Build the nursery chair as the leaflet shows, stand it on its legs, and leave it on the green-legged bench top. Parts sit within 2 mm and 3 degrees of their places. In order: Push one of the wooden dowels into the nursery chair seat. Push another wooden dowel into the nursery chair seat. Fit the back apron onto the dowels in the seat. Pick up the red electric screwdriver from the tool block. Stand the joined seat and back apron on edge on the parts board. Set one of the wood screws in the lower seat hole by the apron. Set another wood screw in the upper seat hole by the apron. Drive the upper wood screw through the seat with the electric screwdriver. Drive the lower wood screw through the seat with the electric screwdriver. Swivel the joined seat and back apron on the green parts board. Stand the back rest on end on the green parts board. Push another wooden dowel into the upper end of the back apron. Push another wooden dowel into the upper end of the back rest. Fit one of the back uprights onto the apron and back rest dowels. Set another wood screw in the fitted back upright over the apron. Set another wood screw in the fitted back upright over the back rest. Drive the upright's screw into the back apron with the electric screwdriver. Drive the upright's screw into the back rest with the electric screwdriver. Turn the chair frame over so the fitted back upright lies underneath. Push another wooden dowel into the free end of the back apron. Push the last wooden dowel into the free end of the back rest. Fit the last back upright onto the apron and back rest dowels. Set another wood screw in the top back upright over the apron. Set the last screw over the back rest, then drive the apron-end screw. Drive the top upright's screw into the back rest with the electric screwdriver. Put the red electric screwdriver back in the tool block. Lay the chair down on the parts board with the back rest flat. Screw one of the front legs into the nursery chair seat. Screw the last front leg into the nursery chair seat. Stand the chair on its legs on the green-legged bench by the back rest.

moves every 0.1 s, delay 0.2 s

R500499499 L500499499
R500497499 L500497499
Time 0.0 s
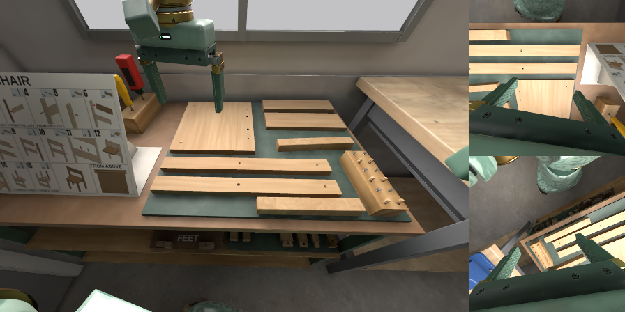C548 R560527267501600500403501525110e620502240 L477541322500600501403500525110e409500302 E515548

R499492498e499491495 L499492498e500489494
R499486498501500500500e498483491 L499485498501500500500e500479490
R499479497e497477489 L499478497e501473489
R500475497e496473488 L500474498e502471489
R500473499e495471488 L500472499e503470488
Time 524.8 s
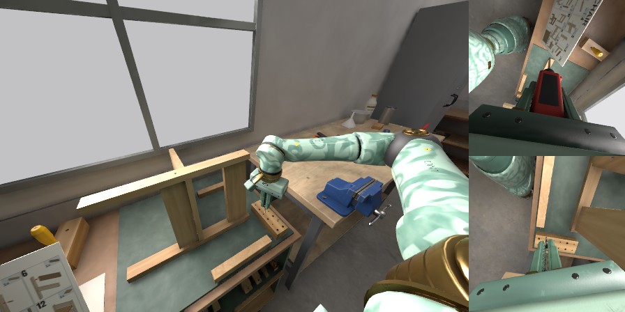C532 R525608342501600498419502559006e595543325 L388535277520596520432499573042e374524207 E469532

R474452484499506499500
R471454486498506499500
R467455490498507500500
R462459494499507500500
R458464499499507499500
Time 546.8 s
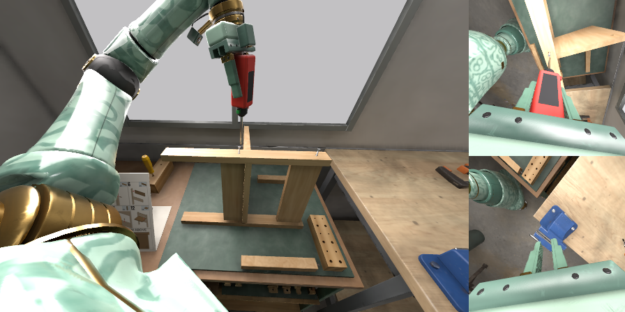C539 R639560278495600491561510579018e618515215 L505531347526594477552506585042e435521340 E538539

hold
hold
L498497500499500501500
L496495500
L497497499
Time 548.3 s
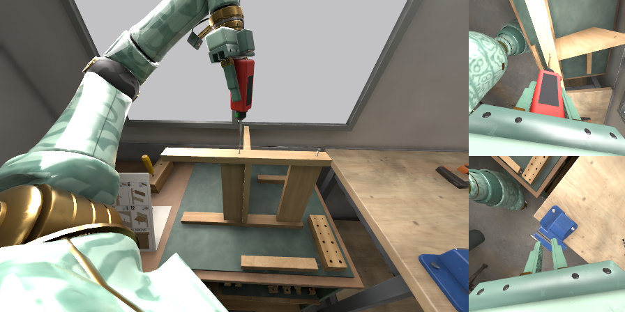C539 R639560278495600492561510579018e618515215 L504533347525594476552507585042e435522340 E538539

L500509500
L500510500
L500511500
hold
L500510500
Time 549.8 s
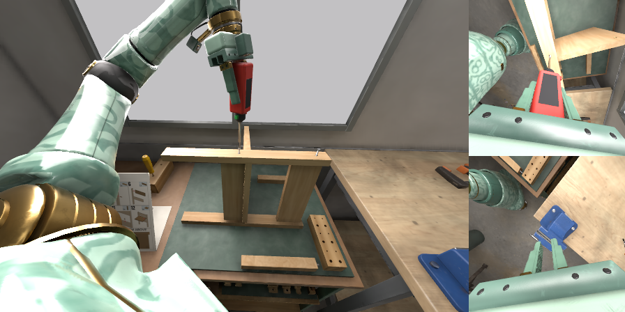C539 R639560279495600492561509579018e618515215 L504534347526594477552506585042e434523340 E538539

L501511499
hold
hold
hold
L500510500
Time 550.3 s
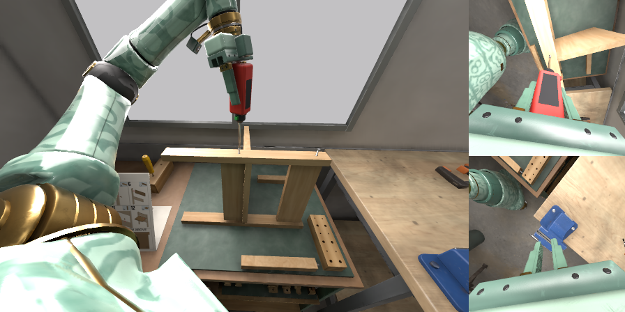C539 R639560279495600492561509579018e618515215 L504534347526594477552506585042e434523340 E538539

L500510500
hold
hold
hold
L501509499
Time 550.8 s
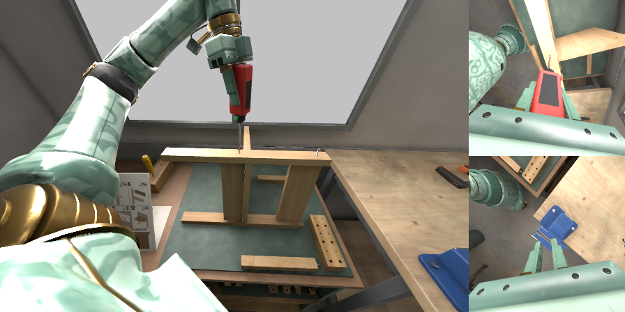C539 R639560278495600492561509579018e618515215 L504535347526594477552507585042e434524340 E538539

hold
L501509500
L500509500
hold
hold
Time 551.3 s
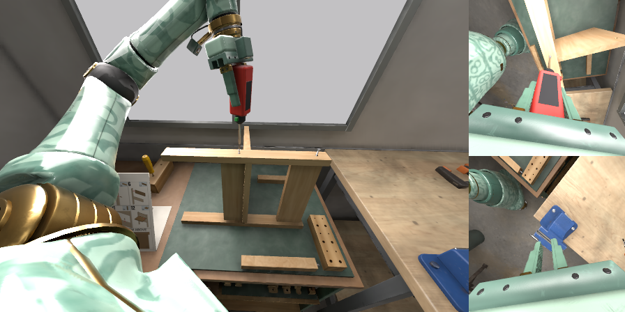C539 R639560278495600492561509579018e618515215 L504535347525594477552507585042e434524340 E538539

L501509500
hold
hold
L500509499
hold
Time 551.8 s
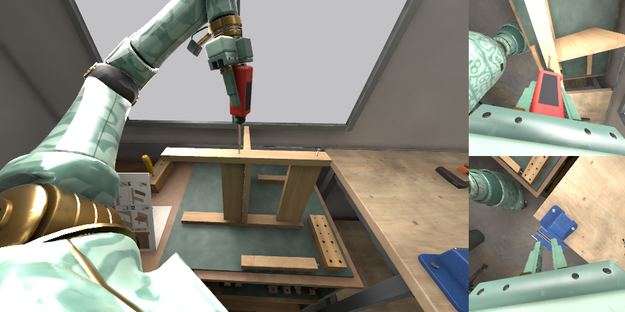C539 R639560278495600492561509579018e618515215 L504536347525594477552507585042e434524341 E538539

hold
L501509500
hold
hold
hold
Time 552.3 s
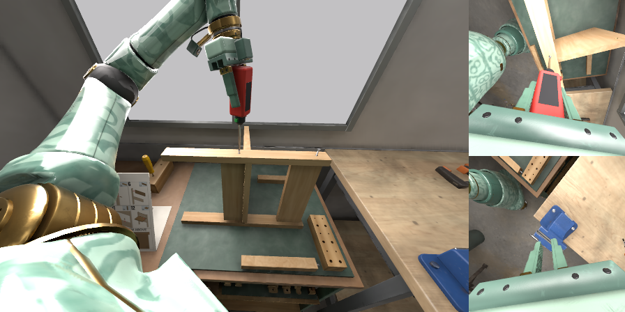C539 R639560278495600492561509579018e618515215 L504536347526594477552507585042e433524340 E538539

L500509500
hold
hold
hold
hold
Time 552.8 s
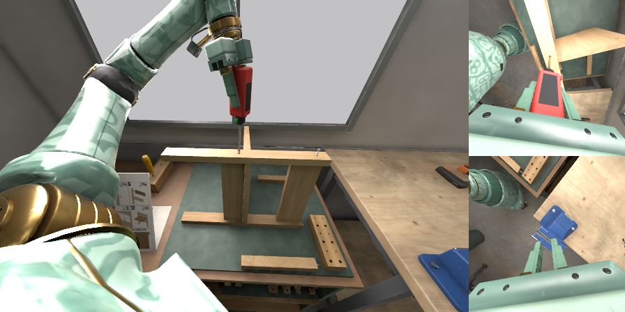C539 R639560278495600492561509579018e618515215 L504536347526594477552507585042e433525341 E538539

L501509500
hold
hold
L500509500
hold
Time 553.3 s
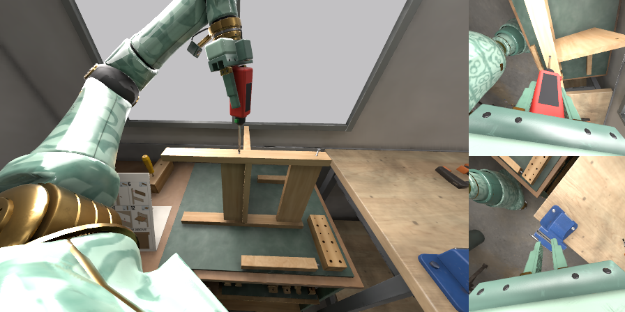C539 R639560278495600492561509579018e618515215 L504536347526594477552507585042e433525341 E538539

hold
hold
L501509500
hold
hold
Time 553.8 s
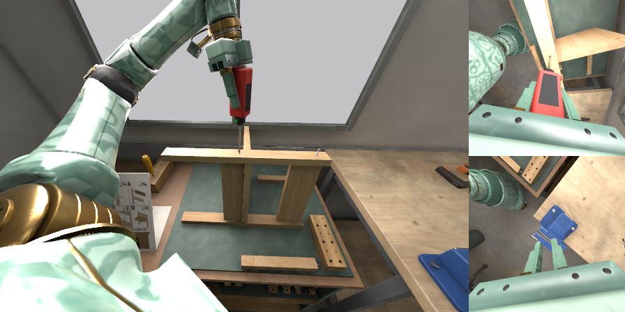C539 R639560278495600492561509579018e618515215 L504536347526594477552507585042e433525341 E538539

L500510500
hold
hold
hold
L501510500
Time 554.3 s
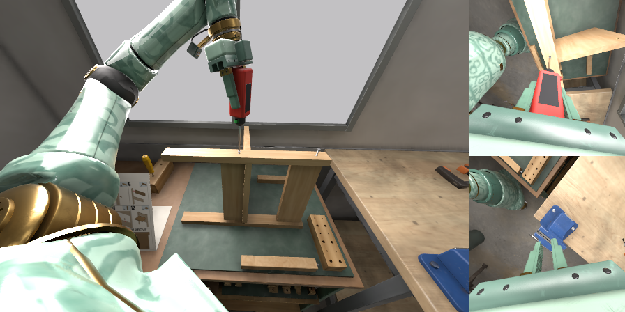C539 R639560279495600492561509579018e618515215 L504537347526594477551507585042e433525341 E538539

hold
hold
hold
L500510500
hold
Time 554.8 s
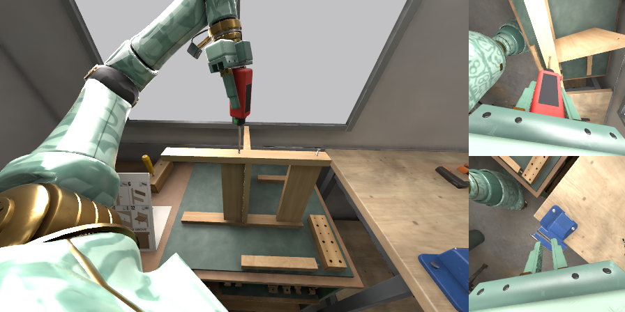C539 R639560278495600492561509579018e618515215 L504537347526594477551507586042e433525341 E538539

hold
L501510500
hold
hold
hold
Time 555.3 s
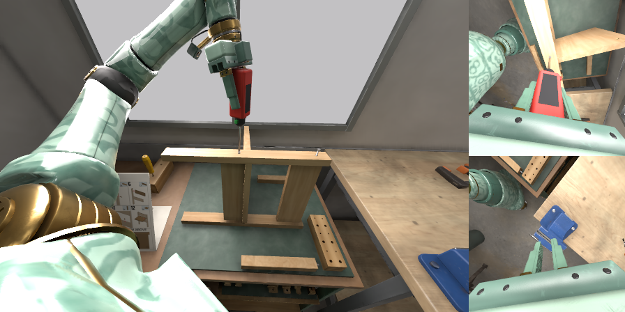C539 R639560278495600492561509579018e618515215 L504537347526594477551507586042e433525341 E538539

L500510500
hold
L501510500
hold
L501511500
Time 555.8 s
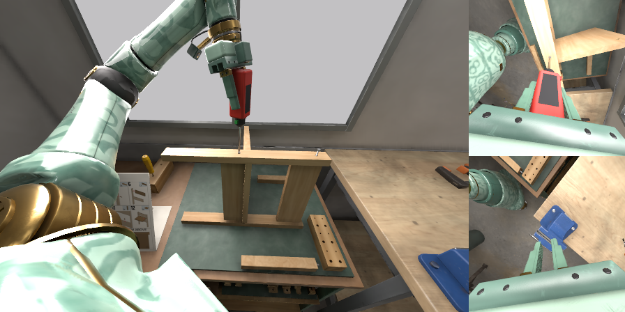C539 R639560279495600492561509579018e618515215 L504537347526594477551507586042e433526341 E538539

hold
hold
hold
hold
L501512500
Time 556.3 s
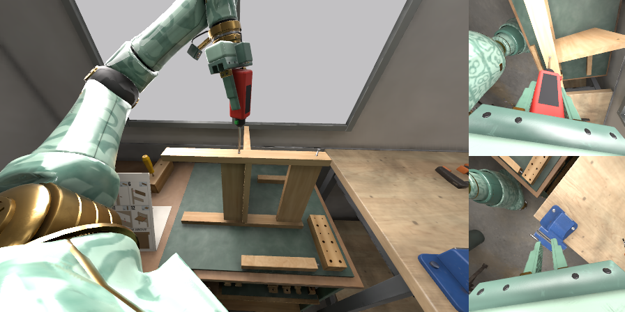C539 R639560279495600492561509579018e618515215 L504537347526594477551507586042e433526341 E538539

L501513499
hold
L501514500
hold
L501514500
